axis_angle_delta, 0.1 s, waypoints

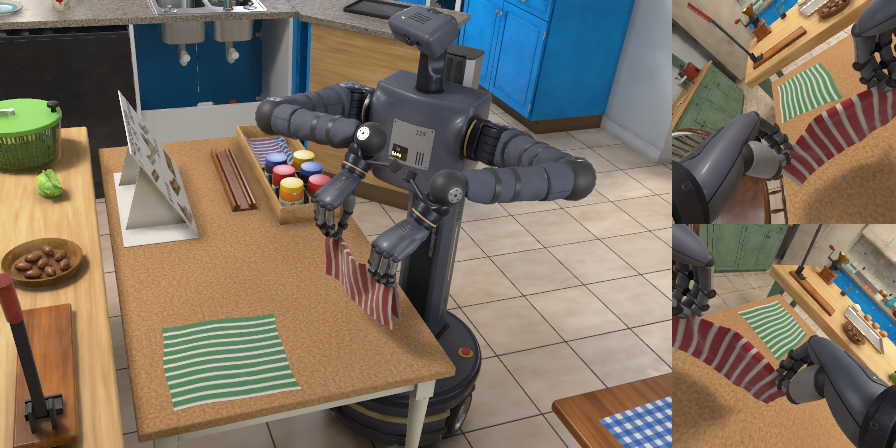R 554 51 191, 3 7 -100, 95 -31 1, 0, tips 15 43 122, 21 55 125, 4 54 124, -12 51 122, -27 52 109. L 621 213 189, -3 -7 -100, -88 47 -1, 0, tips 16 -46 121, 21 -58 125, 4 -57 124, -12 -54 121, -27 -57 109. Base. Camera 1704 746 1035, -73 -44 -52, -55 84 5

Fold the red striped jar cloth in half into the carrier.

right position: -0.4 -1.0 1.7; rotation: -0.11 0.14 0.98 0.7; thumb: 0.2 0.9 -0.4; index: -0.1 -0.8 -0.3; middle: 0.0 -0.1 0.0; ring: 0.0 0.0 0.0; little: 0.0 0.1 0.0
left position: -1.7 -0.6 1.8; rotation: -0.01 -0.01 1.00 4.5; thumb: 0.1 -0.7 -0.3; index: -0.1 0.8 -0.3; middle: 0.0 0.0 0.0; ring: 0.0 -0.1 0.0; little: 0.0 0.0 0.0
base: 0.0 0.0 0.1
